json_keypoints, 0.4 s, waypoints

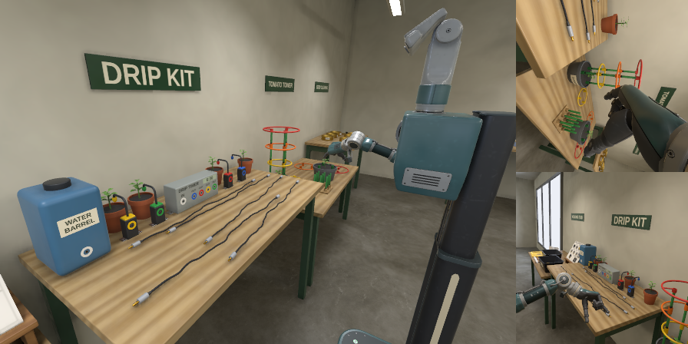R 423 -566 147, 11 -75 -65, 99 13 2, 72, tips 15 -12 123, 15 105 124, 6 44 74, -10 40 67, -21 39 59. Base. Camera 104 860 513, 48 -82 -31, -86 -51 2
{"arm": {"points": [410.2, -475.8, 225.7, 377.3, -571.4, 146.5, 468.4, -559.9, 148.0], "thumb": [15.1, -12.3, 123.0], "index": [15.0, 105.4, 123.7], "middle": [6.0, 43.7, 74.5], "ring": [-9.7, 39.7, 66.7], "little": [-21.5, 38.8, 59.4]}, "base": [0.0, 0.0, 0.000]}

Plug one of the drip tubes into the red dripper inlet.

{"arm": {"points": [405.2, -477.0, 215.5, 367.8, -567.5, 132.3, 459.2, -557.6, 131.3], "thumb": [14.9, -12.0, 123.1], "index": [14.9, 105.7, 124.2], "middle": [6.0, 43.7, 74.4], "ring": [-9.8, 39.7, 66.5], "little": [-21.4, 38.7, 59.3]}}
